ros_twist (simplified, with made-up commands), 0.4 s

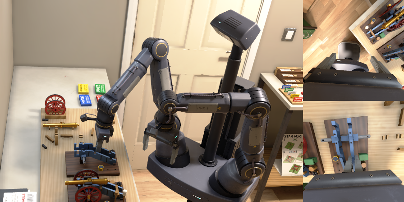R 327 -375 85, 8 -8 -99, -70 -71 0, 7. L 372 -65 251, 0 0 -100, 0 -100 0, 110. Base. Camera 1512 482 1208, -76 -41 -50, -54 83 14

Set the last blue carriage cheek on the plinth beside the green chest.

right_twist: {linear: {x: 0.001, y: -0.001, z: -0.018}, angular: {x: 0.00, y: 0.00, z: 0.00}}
right_gripper: {position: 0.000}
left_twist: {linear: {x: 0.000, y: 0.000, z: 0.000}, angular: {x: 0.00, y: 0.00, z: 0.00}}
left_gripper: {position: 0.110}
cmd_vel: {linear: {x: 0.000, y: 0.000}, angular: {z: 0.000}}
